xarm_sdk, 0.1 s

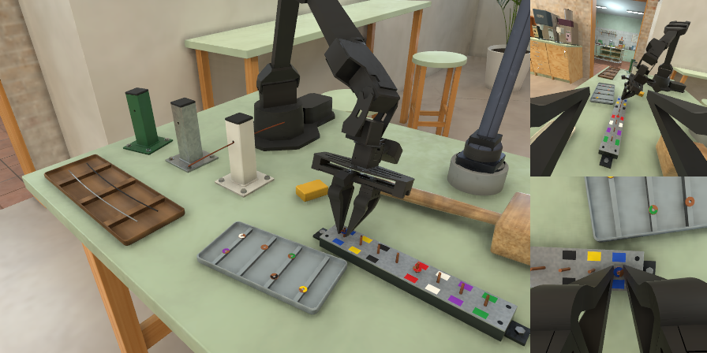R 326 -85 36, 32 1 -95, 10 -99 3, 11. L 327 202 204, 17 -98 -7, -98 -17 11, 66. Camera 758 180 419, -61 -62 -50, -69 72 -5
right.set_servo_cartesian([325.9, -85.2, 36.4, 178.4, -18.8, 6.3])
right.set_gripper_position(140)
left.set_servo_cartesian([327.4, 201.7, 204.2, 123.9, -82.7, -24.1])
left.set_gripper_position(850)

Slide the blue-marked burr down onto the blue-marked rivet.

right.set_servo_cartesian([326.0, -85.2, 33.2, 178.0, -18.3, 6.6])
right.set_gripper_position(11)
left.set_servo_cartesian([327.5, 201.7, 204.2, 124.4, -82.7, -24.5])
